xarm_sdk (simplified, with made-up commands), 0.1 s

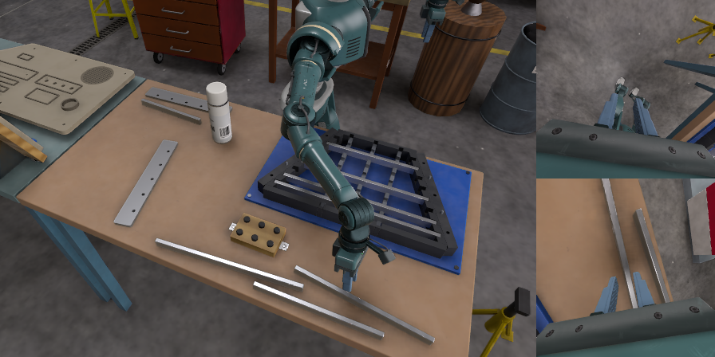R 404 -770 68, 18 -24 -95, -6 -97 24, 28. L 325 246 209, 0 0 -100, 38 -92 0, 28. Base. Camera 420 -1234 936, -31 58 -75, 89 46 0
right.set_servo_cartesian([404.2, -770.2, 67.7, 166.1, -10.9, -0.8])
right.set_gripper_position(213)
left.set_servo_cartesian([325.2, 245.7, 209.4, -179.7, 0.1, 22.4])
left.set_gripper_position(217)
base.move(0.0, 0.0, 0.0)

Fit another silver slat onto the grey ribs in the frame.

right.set_servo_cartesian([406.2, -771.1, 64.7, 165.7, -11.2, -0.7])
left.set_servo_cartesian([324.9, 245.9, 209.1, -179.7, 0.1, 22.4])
base.move(-0.1, 0.0, 0.0)
